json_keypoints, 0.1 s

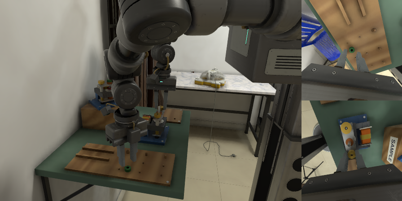R 400 1 115, 0 0 -100, 100 -5 0, 22. L 481 273 48, 0 0 -100, -72 -69 0, 29. Base. Camera 365 804 435, 9 -93 -35, -99 -10 2
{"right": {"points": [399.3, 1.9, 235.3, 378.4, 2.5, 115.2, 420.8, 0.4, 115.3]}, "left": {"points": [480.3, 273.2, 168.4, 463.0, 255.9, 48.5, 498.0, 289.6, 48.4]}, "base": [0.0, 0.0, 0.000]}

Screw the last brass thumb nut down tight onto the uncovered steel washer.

{"right": {"points": [399.6, 2.1, 238.1, 382.7, 3.0, 118.1, 416.9, 0.1, 118.1]}, "left": {"points": [480.3, 273.1, 168.4, 463.0, 255.9, 48.4, 498.0, 289.6, 48.4]}}
